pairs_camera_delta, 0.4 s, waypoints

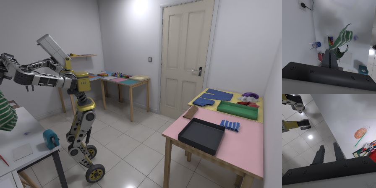R -1073 -39 1331, -5 95 30, -83 12 -54, 30. L -997 -54 950, -41 91 5, 75 30 59, 2. Base. Camera 1429, -2 -94 -34

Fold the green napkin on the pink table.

R: position x=+0 y=-1 z=+0 | L: position x=+0 y=-1 z=+0 rotation rx=+0.0 ry=+0.0 rz=+0.1 grip=-2
